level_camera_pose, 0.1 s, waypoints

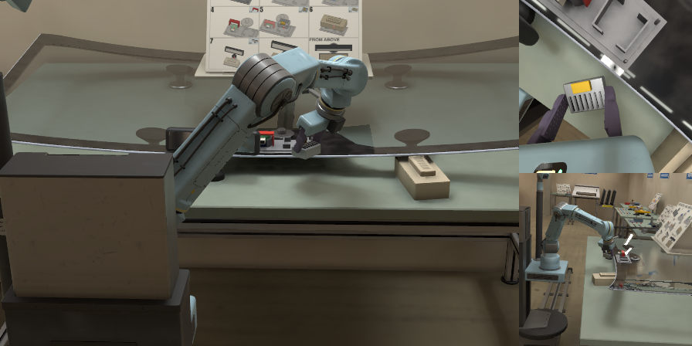R 121 681 1873, -32 89 32, 69 -1 72, 55. Base. Camera 1632, -1 38 93, 100 1 0
R530670718468589532569499572055 B500500500

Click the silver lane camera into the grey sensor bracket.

R528669721462590522551500586046
